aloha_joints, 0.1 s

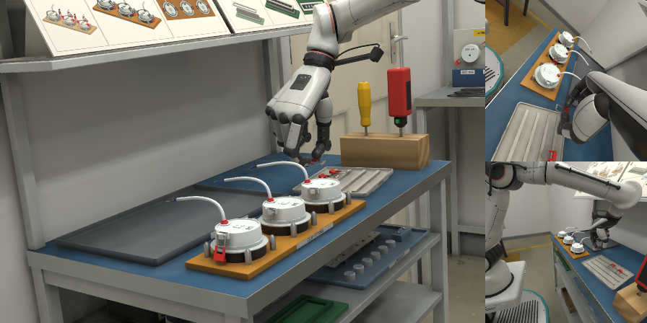R joints 12 22 82 2 96 -140, 637 -18 67, 9 -12 -99, -2 99 -13, 4, tips 24 48 155, 25 82 157, 9 64 89, -14 60 80, -31 60 72. Torso joints 288. Base. Camera -223 966 372, 72 -66 -22, -69 -72 -9
[0.205, 0.384, 1.431, 0.030, 1.669, -2.447, 0.03, 0.024, 0.048, 0.155, 0.025, 0.082, 0.157, 0.009, 0.064, 0.089, -0.014, 0.060, 0.080, -0.031, 0.060, 0.072, 0.288, 0.000, 0.000, 0.000]

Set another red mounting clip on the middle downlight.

[0.147, 0.231, 1.561, 0.045, 1.486, -2.239, 0.00, 0.025, 0.055, 0.152, 0.027, 0.074, 0.153, 0.009, 0.064, 0.089, -0.014, 0.061, 0.079, -0.031, 0.060, 0.072, 0.288, 0.000, 0.000, 0.000]
